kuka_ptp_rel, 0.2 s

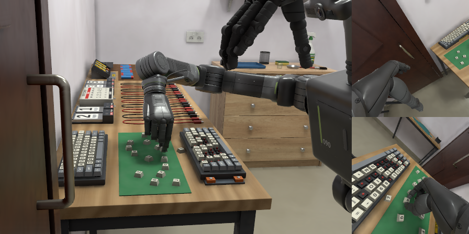R joints 105 40 -76 85 116 -79 -49, 548 -119 30, 0 0 -100, -8 100 0, 3, tips 15 34 125, 16 58 126, 7 44 70, -10 40 62, -21 39 56. L joints 153 55 -83 92 97 -106 39, 463 299 319, 0 0 -100, -100 0 0, 96, tips 15 12 123, 21 -106 124, 4 -106 125, -13 -107 122, -28 -104 102. Torso joints 127. Base. Camera 678 793 387, -17 -94 -29, -99 16 4

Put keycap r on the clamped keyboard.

R: PTP_REL {A1 2.13, A2 3.21, A3 -1.73, A4 8.41, A5 -3.72, A6 6.40, A7 14.42}
R: GRIP(0.6)
R: SET_little({little_x -0.2, little_y 1.0, little_z -0.8})
L: PTP_REL {A1 -0.21, A2 0.12, A3 -0.08, A4 0.21, A5 -0.03, A6 0.16, A7 0.06}
SET_torso({t1 1.1})
